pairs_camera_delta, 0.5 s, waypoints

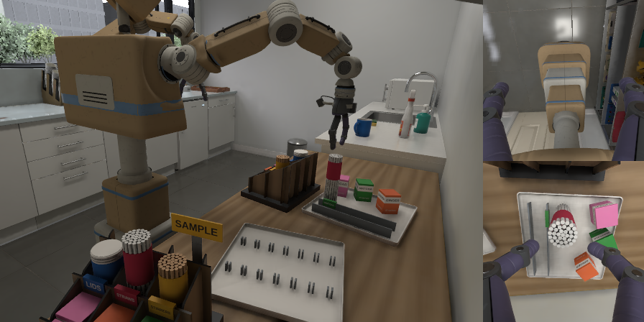R 315 -59 960, -3 94 33, 63 -24 74, 57, tips 0 -37 146, 0 37 146. L -223 -292 1328, -3 95 32, 85 19 -49, 126, tips 0 75 146, 0 -74 147. Base. Camera 1309, 3 -95 -32

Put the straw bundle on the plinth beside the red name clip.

R: position x=-2 y=+46 z=+14 rotation rx=+0.0 ry=+0.4 rz=+0.3 grip=+1 thumb thumb_x=+0 thumb_y=+0 thumb_z=+0 index index_x=+0 index_y=+0 index_z=+0 | L: position x=+0 y=+0 z=+0 | base forward=+0 left=+0 turn_left=+0.0
